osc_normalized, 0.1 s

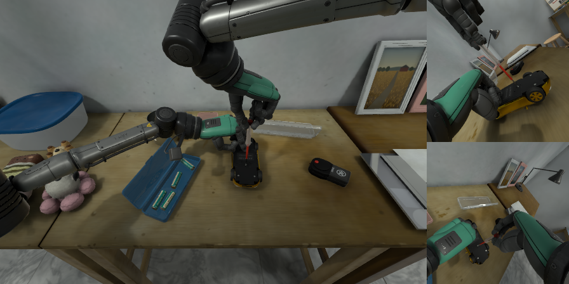R 554 -38 178, 3 -7 -100, 49 -87 8, 1, tips 16 39 124, 24 57 126, 6 54 125, -10 43 56, -22 41 51. L 607 -38 51, 11 -59 -80, -11 80 -60, 0, tips 21 -44 80, 17 -50 125, 6 -44 74, -10 -40 66, -22 -39 60. Base. Head 5 25. Camera 222 7 417, 74 7 -67, 8 -100 -2

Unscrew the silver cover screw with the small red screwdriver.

[0.006, 0.001, 0.000, -0.008, 0.009, -0.037, 0.99, 0.000, 0.000, 0.000, 0.000, 0.000, 0.000, 0.000, 0.000, 0.000, 0.000, 0.000, 0.000, 0.000, 0.000, 0.000, 0.000, 0.000, 0.000, 0.000, 0.000, 0.000, 1.00, 0.000, 0.000, 0.000, 0.000, 0.000, 0.000, 0.000, 0.000, 0.000, 0.000, 0.000, 0.000, 0.000, 0.000, 0.000, 0.000, 0.000, 0.000, 0.000, 0.000]
